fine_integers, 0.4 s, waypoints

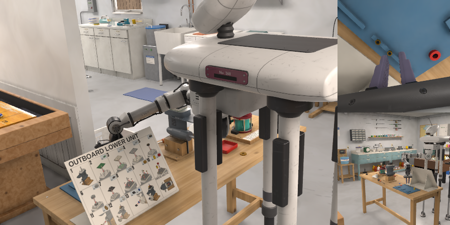R 718 101 58, 0 1 -100, 89 -46 0, 19. Base. Camera -610 892 858, 73 -60 -33, -65 -75 -7
71768,10084,5806,-26781,-16374,-100,1932,0,0,0

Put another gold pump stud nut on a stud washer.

71220,11029,3462,-26802,-16325,-127,1932,4,-1,-2
